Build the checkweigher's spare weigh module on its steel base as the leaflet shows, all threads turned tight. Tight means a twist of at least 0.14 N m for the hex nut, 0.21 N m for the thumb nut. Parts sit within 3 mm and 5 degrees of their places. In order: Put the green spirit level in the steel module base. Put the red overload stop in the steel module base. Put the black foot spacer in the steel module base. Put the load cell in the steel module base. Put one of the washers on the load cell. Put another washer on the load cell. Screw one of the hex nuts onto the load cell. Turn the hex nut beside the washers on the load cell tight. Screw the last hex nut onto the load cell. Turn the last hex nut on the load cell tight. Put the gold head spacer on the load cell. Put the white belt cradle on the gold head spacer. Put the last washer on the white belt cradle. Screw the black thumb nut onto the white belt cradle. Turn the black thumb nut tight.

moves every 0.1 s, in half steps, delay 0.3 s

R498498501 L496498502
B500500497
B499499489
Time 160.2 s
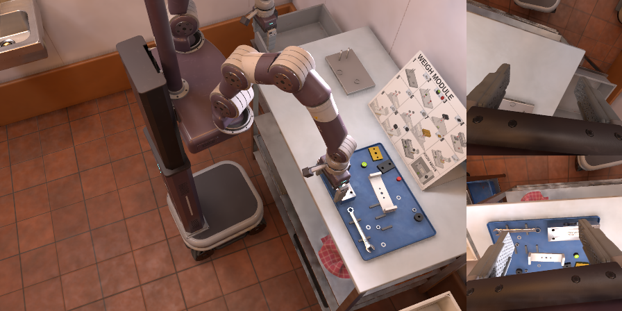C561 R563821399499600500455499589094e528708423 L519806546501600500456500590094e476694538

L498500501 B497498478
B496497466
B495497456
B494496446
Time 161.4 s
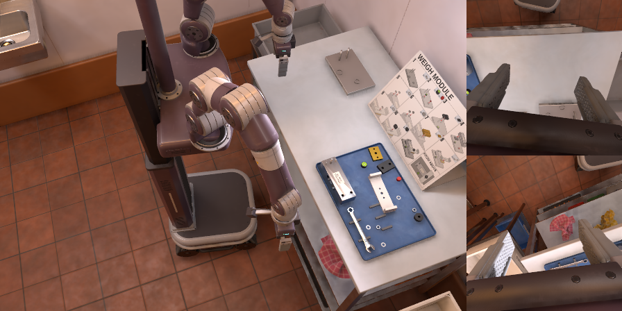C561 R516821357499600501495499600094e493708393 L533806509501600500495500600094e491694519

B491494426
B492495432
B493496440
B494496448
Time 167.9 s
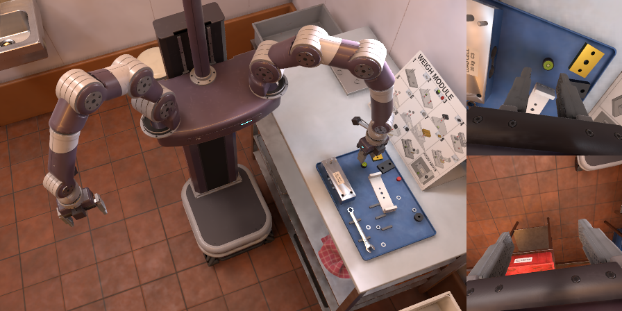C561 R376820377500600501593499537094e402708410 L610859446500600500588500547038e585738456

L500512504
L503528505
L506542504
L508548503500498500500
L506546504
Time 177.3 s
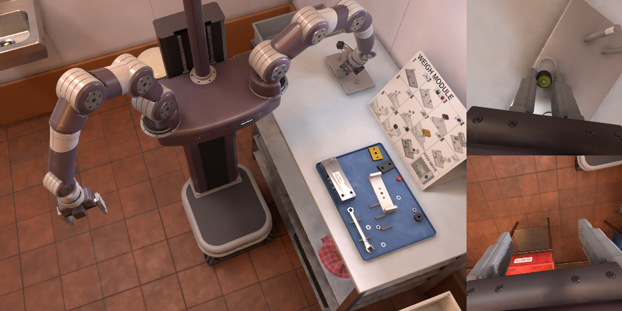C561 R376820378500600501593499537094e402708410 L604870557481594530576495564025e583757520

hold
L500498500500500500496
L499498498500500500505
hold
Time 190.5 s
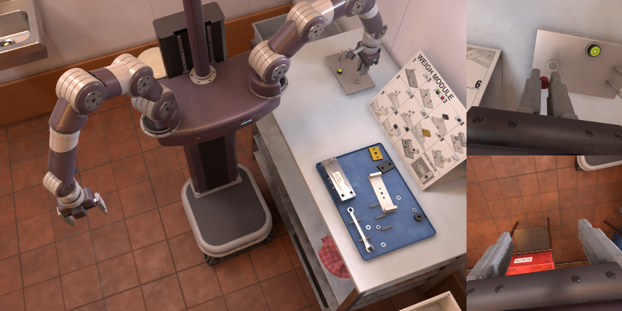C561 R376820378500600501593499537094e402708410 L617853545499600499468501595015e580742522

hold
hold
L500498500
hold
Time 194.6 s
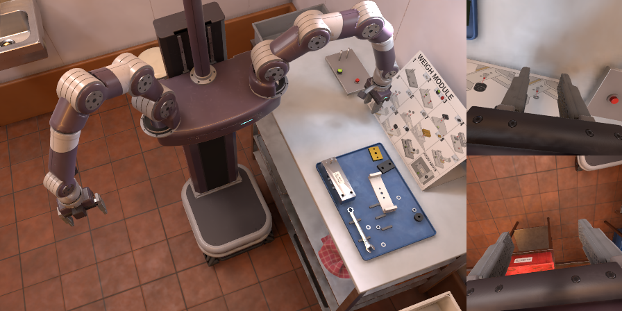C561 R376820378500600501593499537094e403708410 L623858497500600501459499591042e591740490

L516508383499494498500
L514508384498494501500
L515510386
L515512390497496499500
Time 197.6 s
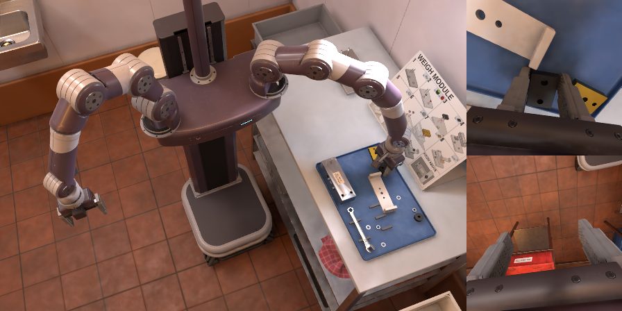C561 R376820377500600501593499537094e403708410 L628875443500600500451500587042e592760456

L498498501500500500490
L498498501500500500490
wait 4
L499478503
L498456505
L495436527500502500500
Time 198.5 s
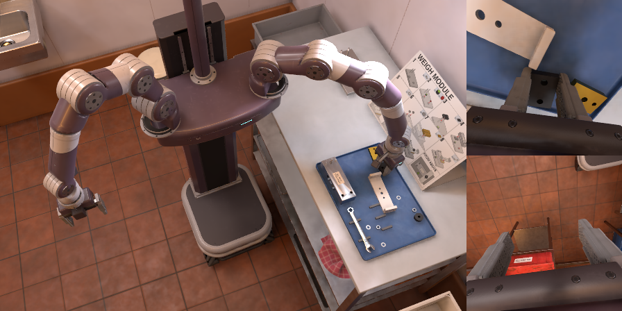C561 R376820377500600501593499537094e403708410 L628875443500600500451500587037e592760456

L489430555
L484442584500502500500
L478464605501504502500
L475478613501504502500
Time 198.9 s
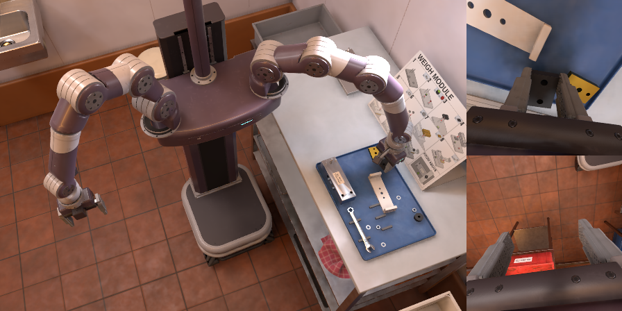C561 R377820377500600501593499537094e403708410 L628866446500600500452500588037e591748460

L478480614501504502500
L478480614502504499500
L475480613502504499500
L475480613503504501500
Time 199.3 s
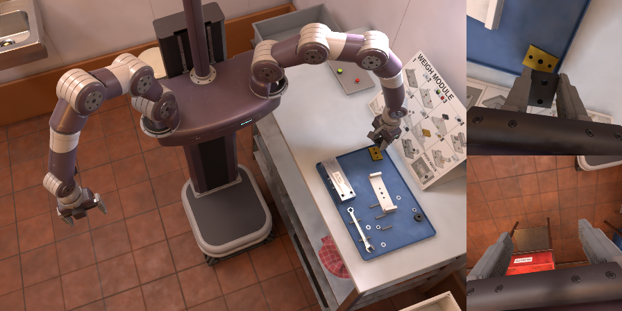C561 R376820378500600501593499537094e403708410 L624859467500600499454501589037e590740474

L476480614501504502500
L478482614500504500500
L478482614500504500500
L478482614503504501500
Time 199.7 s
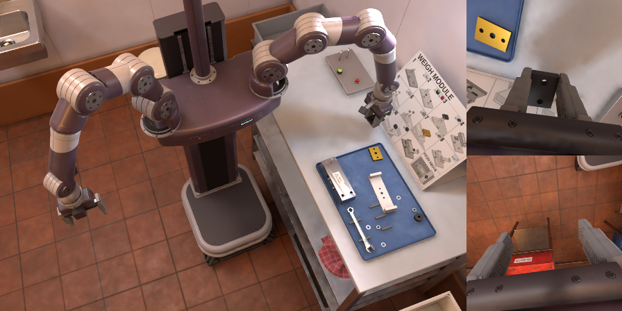C561 R376820378500600501593499537094e403708410 L619855491500600499457500590037e588735490

L478480614503504501500
L478480614502504499500
L478480614502504499500
L480480613502504499500
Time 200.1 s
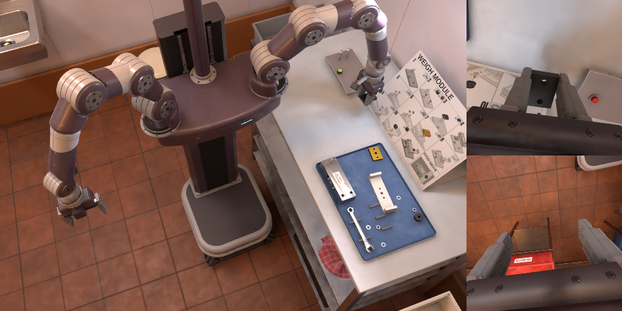C561 R376820378500600501593499537094e403708410 L615852514500600499459501591037e583733506

L478482614503506501500
L478482614
L478482614502504499500
L480480613502504499500
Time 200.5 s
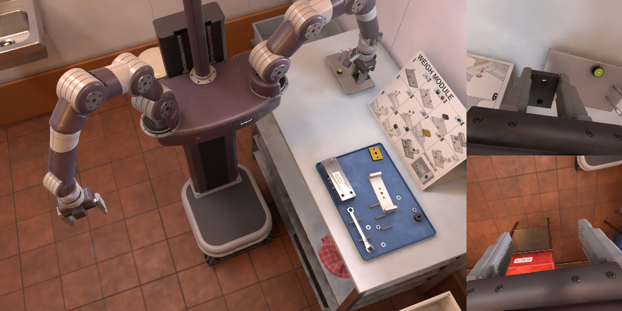C561 R376820378500600501593499537094e403708410 L611848538500600499462501593037e577733520

L480482613502504499500
L480492608502504499500
L482506598502504499500
L488522562
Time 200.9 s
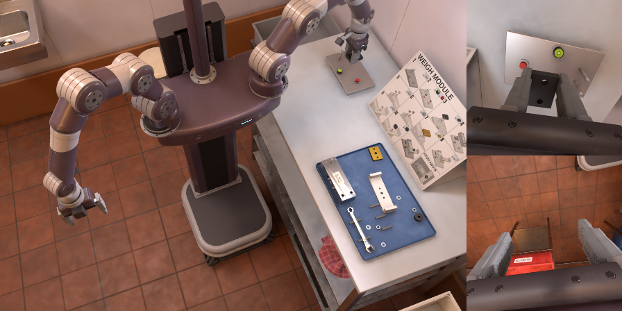C561 R376820378500600501593499537094e403708410 L606845561500600499465501594037e571737531

L495532525
L499524503
hold
L499498498
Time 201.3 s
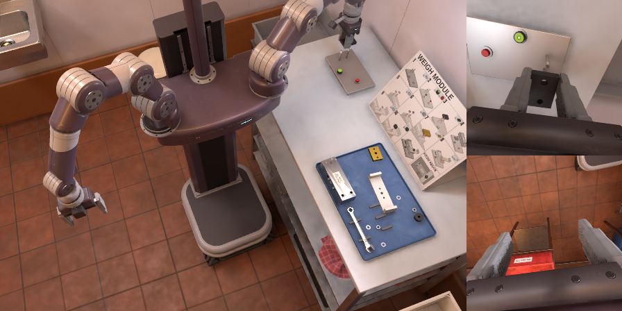C561 R376820378500600501593499537094e403708410 L603847578500600499467501594037e569746539

hold
hold
hold
L501496497
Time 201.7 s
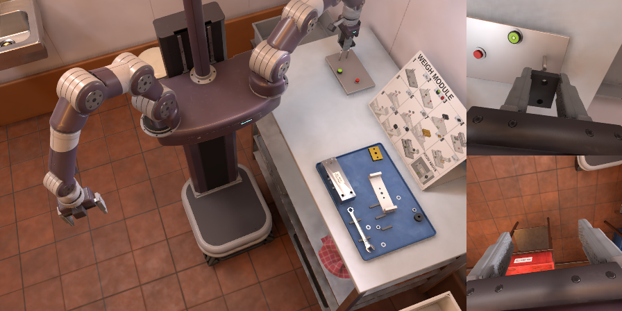C561 R376820378500600501593499537094e403708410 L603850578500600500467500594037e569747539

L502496495
hold
hold
hold
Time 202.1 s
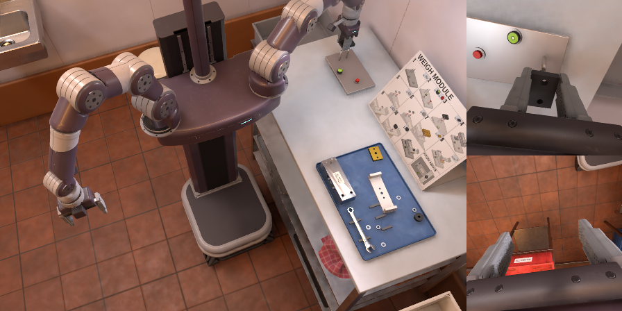C561 R376820378500600501593499537094e403708410 L603850578500600500467500594037e569747539

L497510499
L496522500
L496526500
L497520499
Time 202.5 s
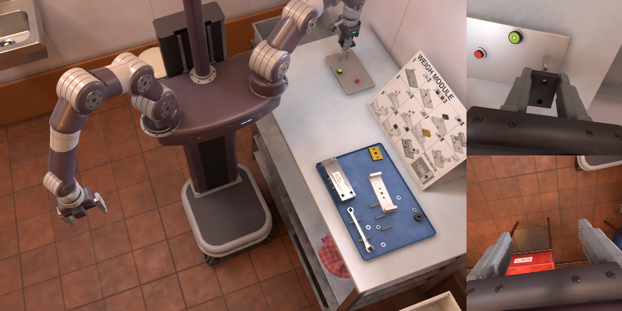C561 R376820378500600501593499537094e403708410 L603850578500600500467500594037e569747539

L499514498
L499508498
L499506498
L499510498
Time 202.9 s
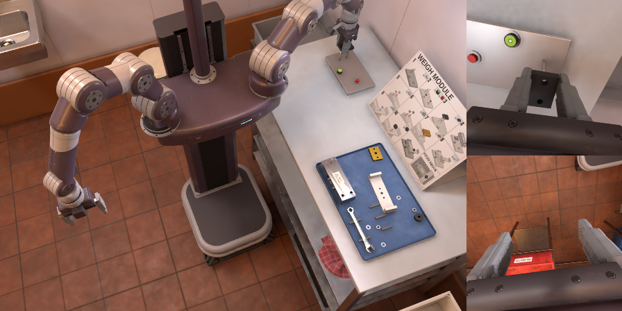C561 R376820378500600501593499537094e403708410 L603855578500600500467500594037e569751540

L502512499
L502512499
L499512498
L499512498
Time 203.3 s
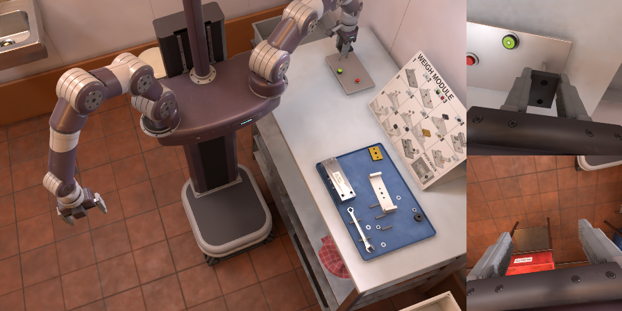C561 R376820378500600501593499537094e403708410 L603858578500600500467500594037e570753540

L499510498
hold
hold
L499506498
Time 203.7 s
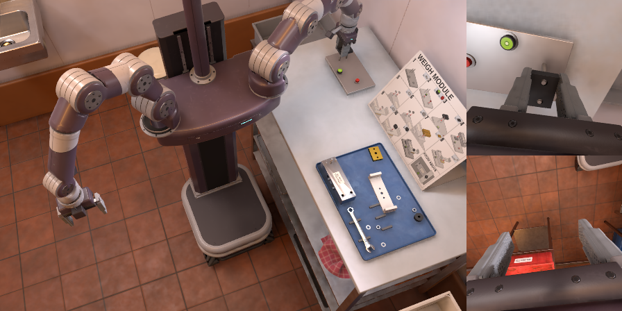C561 R376820378500600501593499537094e403708410 L603859578501600500467500594037e570755540

L498500496
L500500496
L499500494
L502500495
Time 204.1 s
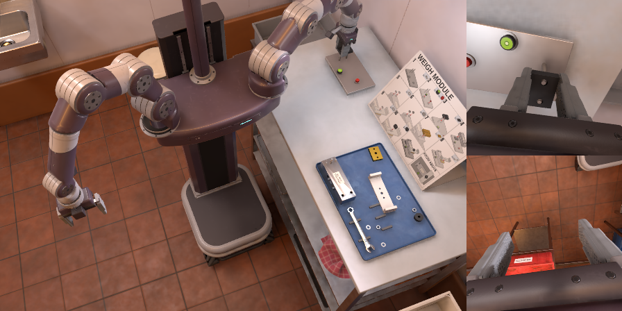C561 R376820378500600501593499537094e403708410 L603859578501600500467500594037e570754540

hold
L503498501
hold
L502496504
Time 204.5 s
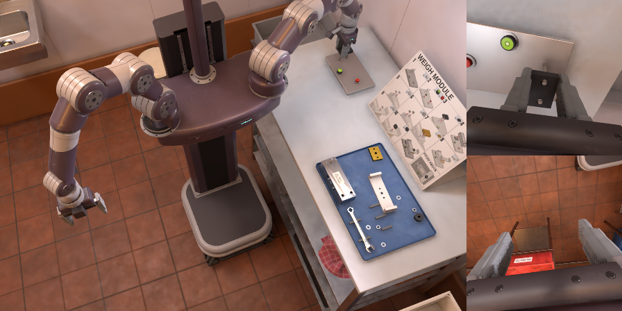C561 R376820378500600501593499537094e403708410 L603860578500600500467500594037e570754540

L499496503
L496496502
hold
L496496497
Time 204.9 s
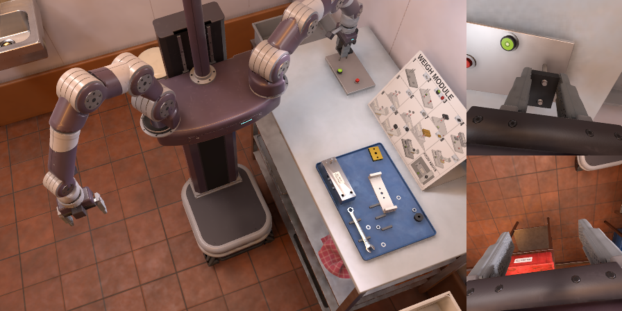C561 R376820378500600501593499537094e403708410 L603860578500600500467500594037e570755540

L497498495
L498500496
L502502499
L502502499
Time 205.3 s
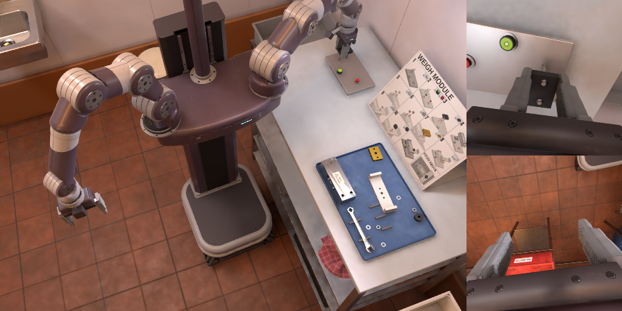C561 R376820378500600501593499537094e403708410 L603859578500600500467500594037e570754540

L502502499
hold
L499498498
hold
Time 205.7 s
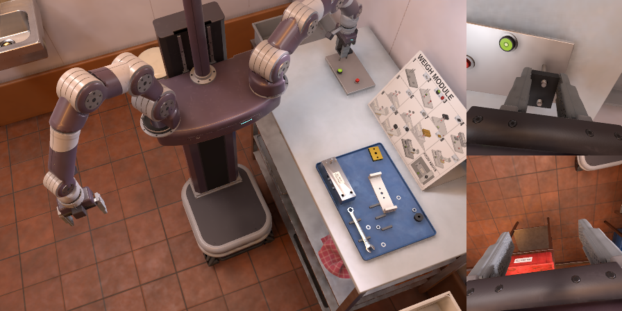C561 R376820378500600501593499537094e403708410 L603860578500600500467500594037e570755540

hold
L499510498
L499524498
L499532498
L501532497
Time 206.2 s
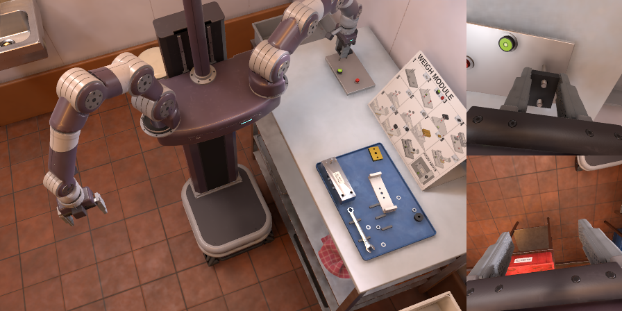C561 R376820378500600501593499537094e403708410 L603861578500600500467500594037e570756540

L499528498
L499522498
L499514498
L499508498
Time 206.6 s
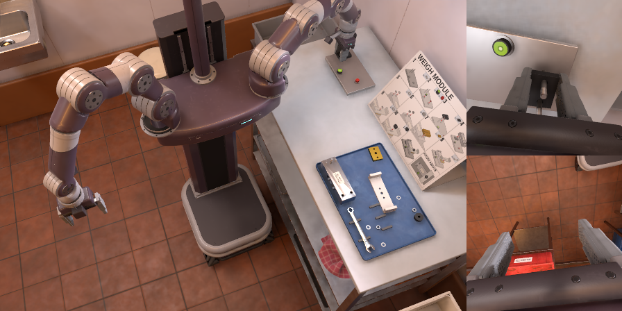C561 R376820378500600501593499537094e403708410 L603868578500600500467500594037e570763541

L500502500
hold
hold
L499502498500500500510
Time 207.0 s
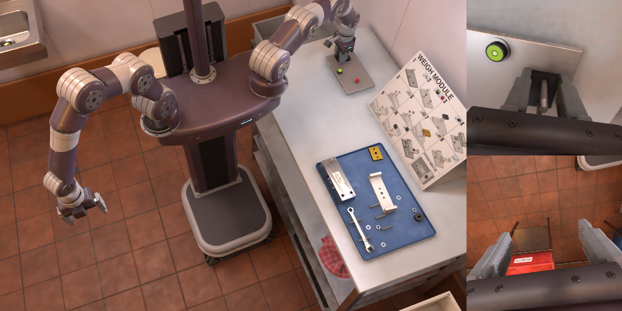C561 R376820378500600501593499537094e403708410 L603871578500600500467500594037e570765541

hold
hold
hold
L501494497
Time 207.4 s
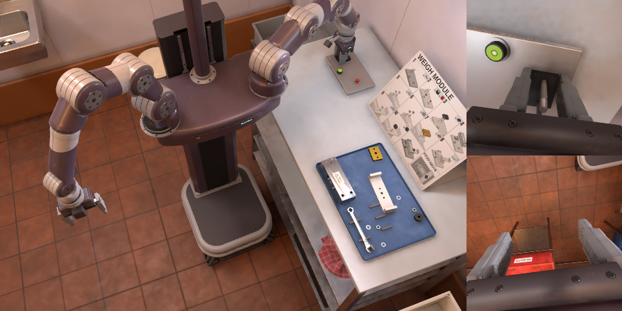C561 R376820378500600501593499537094e403708410 L603872578500600500467500594047e570766541

L501478497
L499458498
L500428500
L499408498498500501525
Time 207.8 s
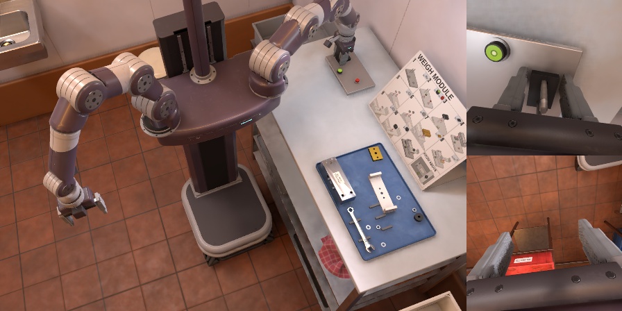C561 R376820378500600501593499537094e403708410 L603870578500600500467500594047e570764541

L499396489498502501500
L496398478498506501500
L494418447500516500500
L490448416501526502500
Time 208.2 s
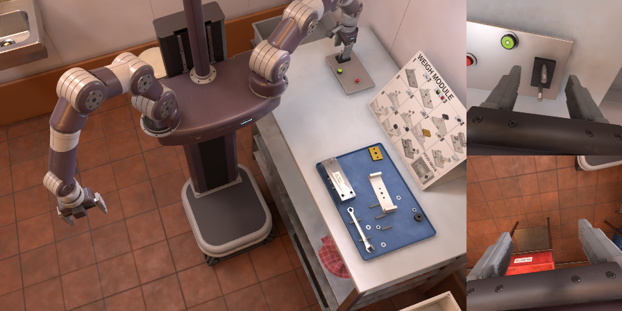C561 R376820378500600501593499537094e403708410 L603853577500600500468500595072e569749539

L486476395499532503500
L485494389498532501500
L484502387498534501500
L485504389498534501500
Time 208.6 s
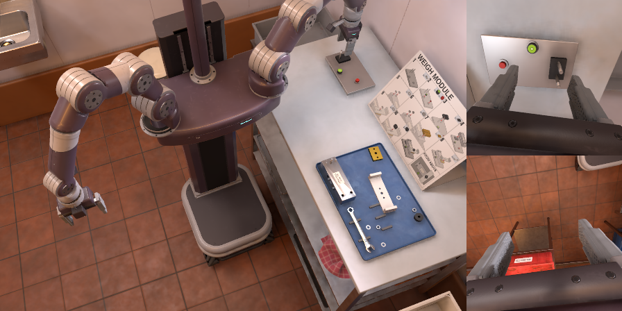C561 R376820378500600501593499537094e403708410 L601841563500600501483499599072e568732530

L485504389498534501500
Re501500502 L484506387498534501500e517476449
L483506388498534501500
L483504390498534501500
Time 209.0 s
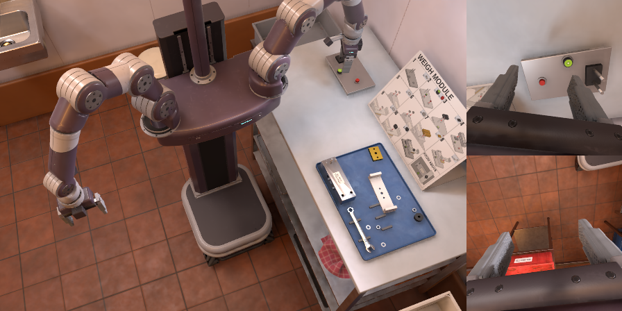C561 R376820378500600501593499537094e403708410 L598842540501600501507499600072e570725519

L485504389498534501500
L485504389498534501500
L486506391498534501500
L486506391498536501500
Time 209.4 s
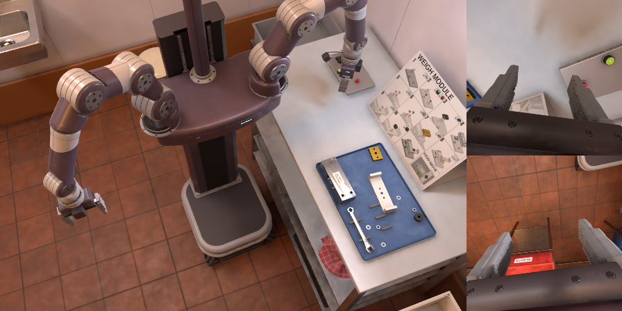C561 R376820378500600501593499537094e403708410 L595843517500600501531499595072e573721506

L484506392498536501500
L484504392498534501500
L486504391498534501500
L485506389498534501500
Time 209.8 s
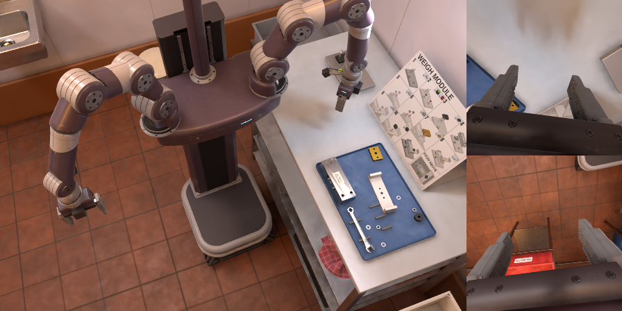C561 R376820378500600501593499537094e403708410 L592845494500600501554499584072e576720491

L485506389497534499500
L484506392497534499500
L487506393498534501500
L487506393498534501500
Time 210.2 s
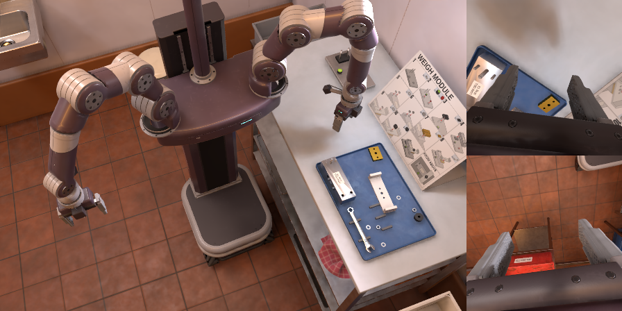C561 R376820377500600501593499537094e403708410 L589846471500600501572499569072e576720473

L488504390498534501500
L487506393498534501500
L488516399498532501500
L488528412498528501500
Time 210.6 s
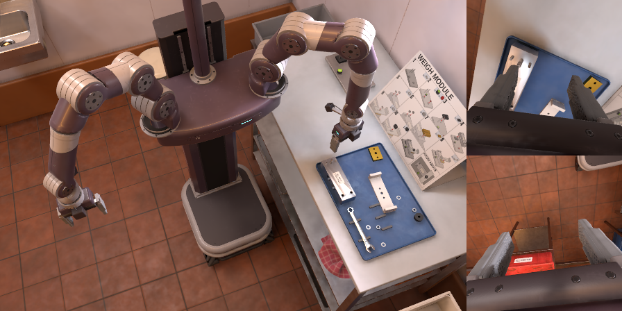C561 R376820377500600501593499537094e403708410 L586847448500600501587500550072e572722455

L493536445497518499500
L498538479
L499524498
L499508503498500501500
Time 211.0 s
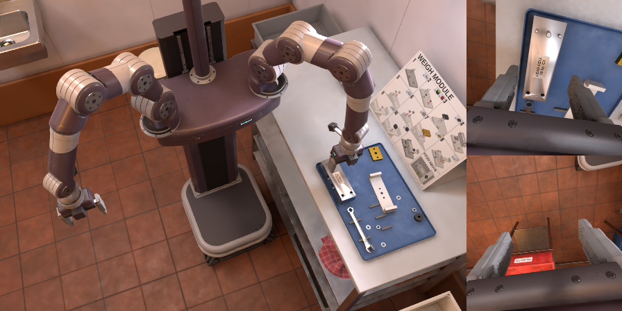C561 R376821377500600501593499537094e403708410 L584852430500600501595500532072e569728442

hold
hold
hold
hold
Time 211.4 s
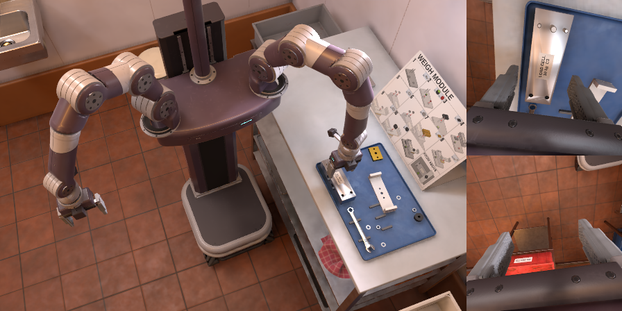C561 R376820377500600501593499537094e403708411 L584855430500600500595500532072e570731441

L502500504
hold
hold
hold
L501514502
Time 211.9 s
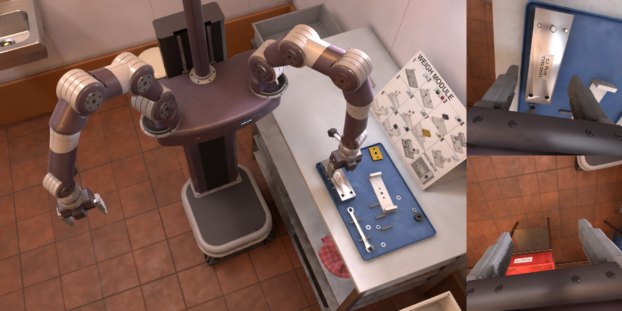C561 R376820377500600501593499537094e403708410 L584855430500600500595500532072e570731441

L501532502500498500500
L500544500
L500548500
L500546500
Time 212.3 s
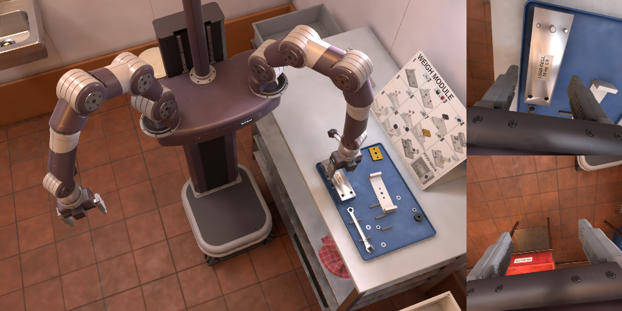C561 R376821377500600501593499537094e403708410 L584859430500600500595500532072e571734441

L498540501
L499530503
L501520502
L501510502
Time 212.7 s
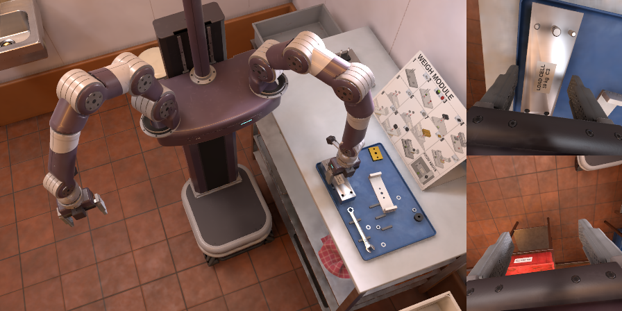C561 R376820377500600501593499537094e403708410 L584869430499600500595500533072e574743438

hold
hold
L499498503500498500460
L499498503500498500460
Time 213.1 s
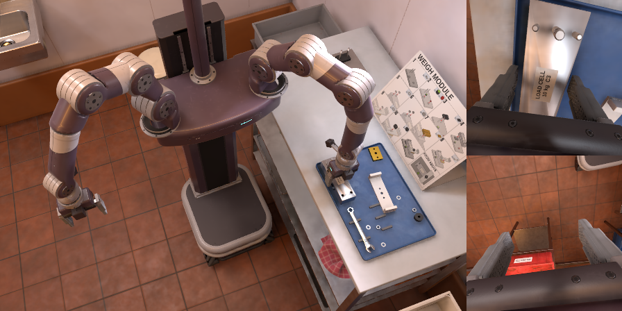C561 R376820377500600501593499537094e403708410 L585872430500600500595500533072e574746438

L499498503500500500460
L499498503500500500490
L499498503500500500490
L501498502500500500490
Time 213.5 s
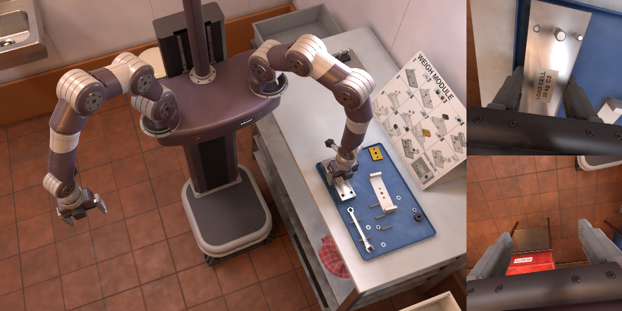C561 R376820377500600501593499537094e403708410 L584872430500600500594500533056e574746438

hold
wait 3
L498478501
L500456504
L504434516497490499500
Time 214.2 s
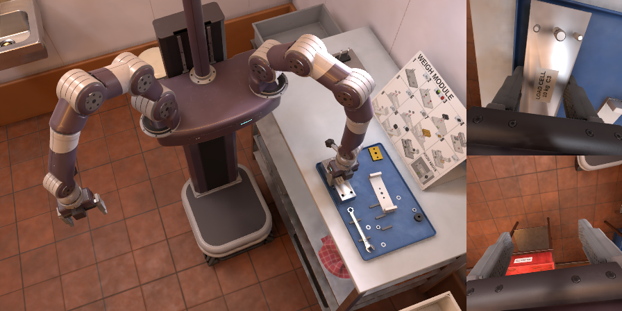C561 R376820377500600501593499537094e403708410 L585872430500600500594500533056e574746438

L507426532499478498500
L510442547500470500500
L512466556501464502500
L514482560501462502500
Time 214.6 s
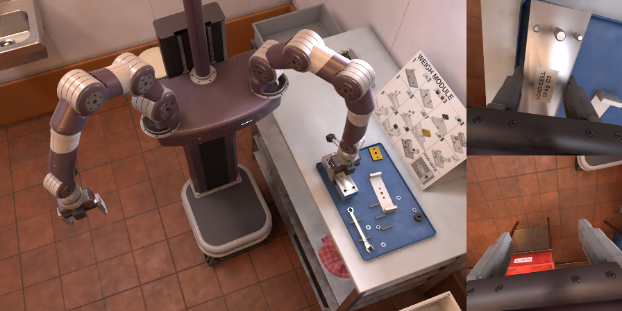C561 R376820377500600501593499537094e403708411 L585861433500600500592500540056e573735442

L516484559500462500500
L515484557500460500500
L511484559500460500500
L512484561502462499500
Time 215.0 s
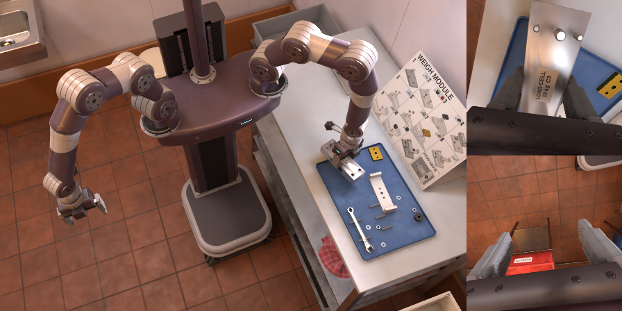C561 R376820377500600501593499537094e403708410 L588856445500600500578501563056e576731452

L512484561502462499500
L511484559500460500500
L511484559500460500500
L514484560500462500500
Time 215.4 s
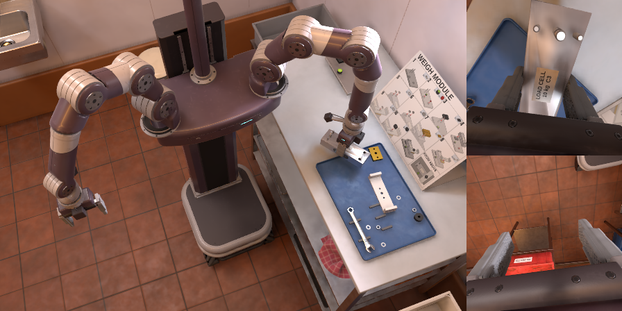C561 R376820377500600501593499537094e403708410 L592854457500600500557500582056e579728461

L514484560500462500500
L513484558500462500500
L513484558502460499500
L513482558502460499500
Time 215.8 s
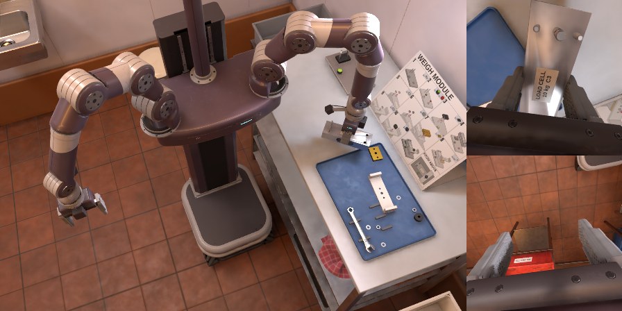C561 R376820377500600501593499537094e403708410 L595851469500600499532501595056e580726472

L513482558500462500500
L514484560500462500500
L514484560502460499500
L514484560502460499500
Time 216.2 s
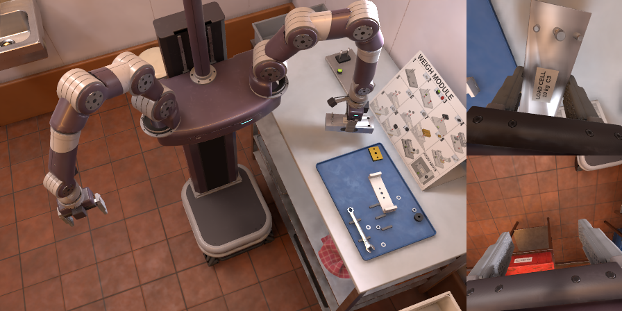C561 R376820378500600501593499537094e403708410 L598849481500600499504501600056e581724482

L515484557500462500500
L515484557500462500500
L514482560502460499500
L514482560502460499500
